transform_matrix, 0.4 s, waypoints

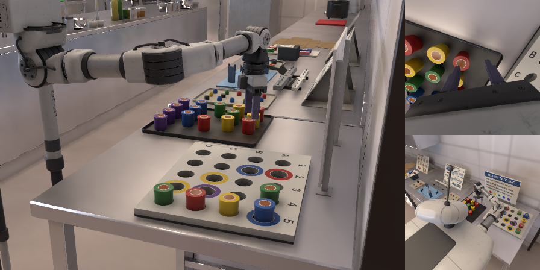R 746 298 82, -1 -1 -100, 52 -86 0, 56. Base. Camera 1018 -999 487, -29 89 -34, 95 32 2
matrix: 0.856 0.517 -0.011 0.746 0.517 -0.856 -0.006 0.298 -0.012 0.000 -1.000 0.082; gripper: 0.056
base: 0.000 0.000 0.000

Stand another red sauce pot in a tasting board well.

matrix: 0.807 0.591 -0.010 0.737 0.591 -0.807 0.002 0.323 -0.007 -0.007 -1.000 0.072
